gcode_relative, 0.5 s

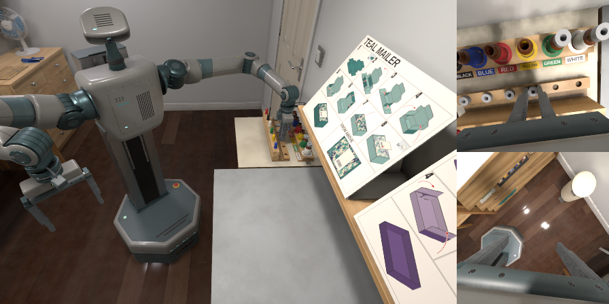R 436 -372 235, 0 0 -100, 0 -100 0, 128. L 493 593 35, 0 0 -100, 75 -66 0, 24. Base. Camera 1061 -334 856, -55 51 -66, 68 73 0

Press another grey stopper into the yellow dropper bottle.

T2 G91 G1 X33.5 Y36.9 Z57.5 A0.0 B0.0 C0.0 S0.0
